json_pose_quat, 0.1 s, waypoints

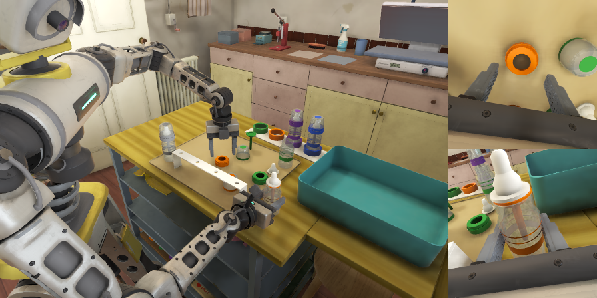R 509 103 55, 71 67 -19, 69 -73 0, 50. L 377 353 59, 0 -1 -100, 100 8 0, 69. Base. Camera 337 -503 603, 4 85 -53, 100 -6 -2
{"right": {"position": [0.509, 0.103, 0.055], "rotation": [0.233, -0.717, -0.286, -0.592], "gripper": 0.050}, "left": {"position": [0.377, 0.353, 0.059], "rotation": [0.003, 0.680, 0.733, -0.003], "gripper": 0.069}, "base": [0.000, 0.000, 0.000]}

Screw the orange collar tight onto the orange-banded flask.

{"right": {"position": [0.509, 0.102, 0.055], "rotation": [0.237, -0.714, -0.285, -0.594], "gripper": 0.040}, "left": {"position": [0.373, 0.361, 0.056], "rotation": [0.001, 0.680, 0.734, -0.004]}}
